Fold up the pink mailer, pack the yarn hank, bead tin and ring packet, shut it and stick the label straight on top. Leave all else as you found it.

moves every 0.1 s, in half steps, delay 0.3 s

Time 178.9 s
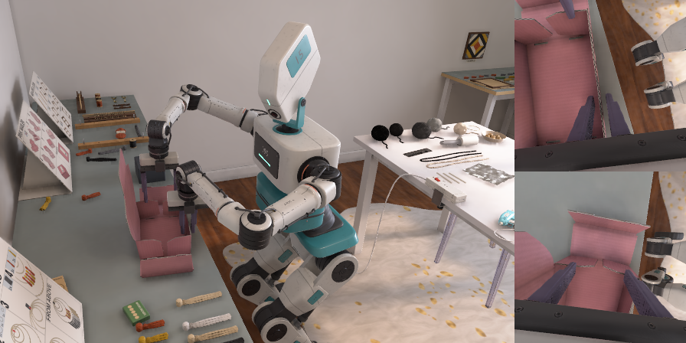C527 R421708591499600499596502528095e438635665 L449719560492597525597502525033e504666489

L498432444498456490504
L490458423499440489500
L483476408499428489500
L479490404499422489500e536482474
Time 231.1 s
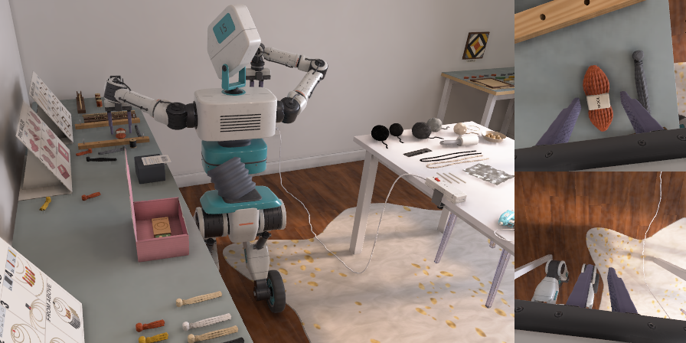C527 R504680787500600500596500527030e576629772 L332726781500600500596500528079e352648710

L500500500500500500460
L499500498499500498490
L500496500500500500490
L500484500500500500490
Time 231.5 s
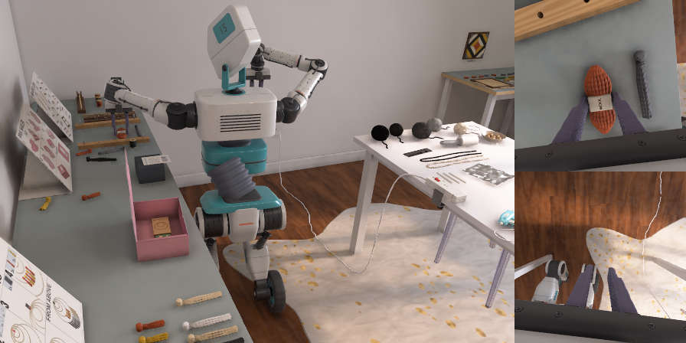C527 R504679787500600500596500526030e576629772 L332726781500600500596500528049e352648709

L500466500
L498436501
L500408500
L502394499e512458501
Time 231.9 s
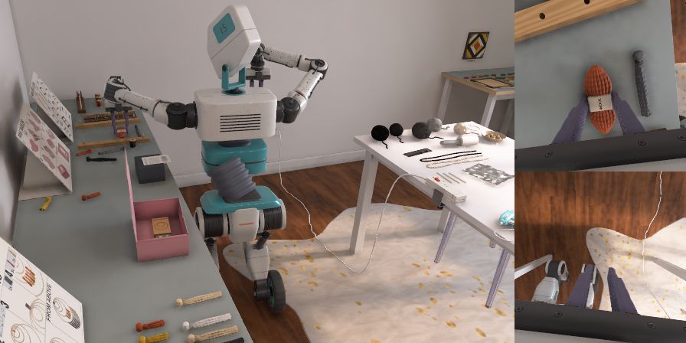C527 R504680787500600500596500527030e576629772 L332721781500600500596500528049e352647709

L500402500
L500440500
hold
hold
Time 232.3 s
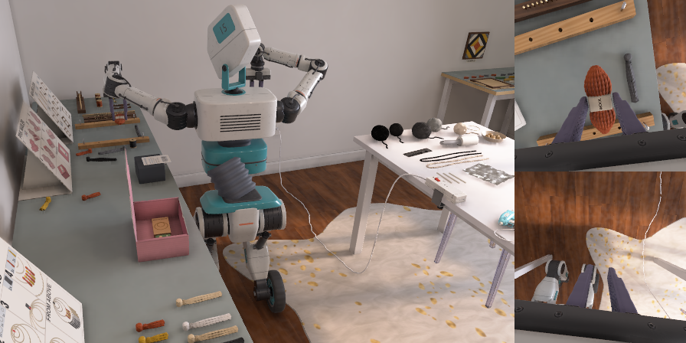C527 R504679787500600500596500527030e576629772 L331701781500600500596500528049e354639709

L500502500
hold
hold
hold
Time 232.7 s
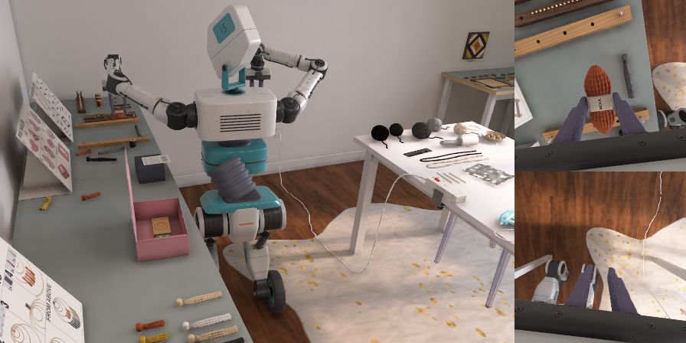C527 R504680787500600500596500527030e576629772 L332699781500600500596500528049e355638710

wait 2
L551498509500520500500
L603492518500540500500
L621488523500546500500e507482501
L621490523499546498500e513482514
L620490521499546498500e516484521
L620490521499544498500e521482526
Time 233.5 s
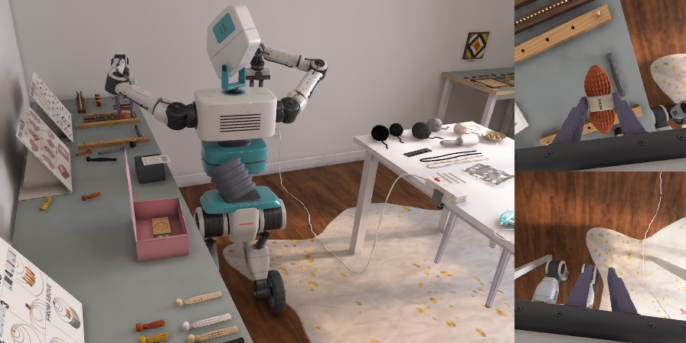C527 R504679787500600500596500526030e576629772 L346698783499600500600501509049e355636709

L621488523501544497500e525482535
L621490523501546497500e529486539
L618492522500546500500e535488546
L618492522500546500500e541486549
